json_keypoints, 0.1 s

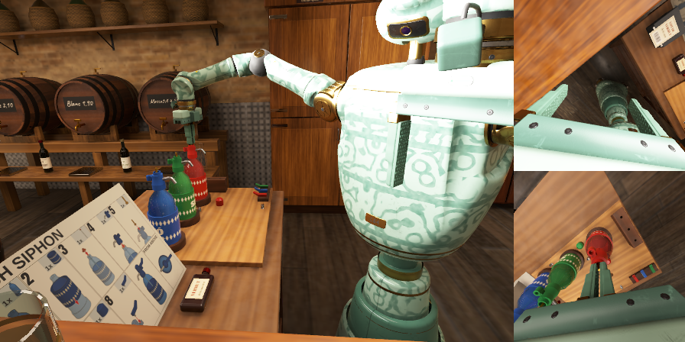R 366 -677 278, 0 0 -100, -90 -43 0, 5. L 464 282 409, 0 0 -100, 0 -100 0, 110. Base. Camera 775 401 531, -52 -79 -33, -83 56 -4
{"right": {"points": [366.1, -676.9, 398.4, 376.8, -671.6, 278.3, 354.6, -682.3, 278.4]}, "left": {"points": [463.8, 281.5, 529.0, 464.3, 216.7, 408.9, 464.4, 346.7, 409.1]}, "base": [0.0, 0.0, 0.000]}

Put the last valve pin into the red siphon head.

{"right": {"points": [365.5, -676.9, 397.9, 382.1, -668.6, 277.8, 348.2, -685.0, 277.9]}, "left": {"points": [464.0, 281.6, 528.9, 464.4, 216.8, 408.8, 464.5, 346.8, 409.0]}}
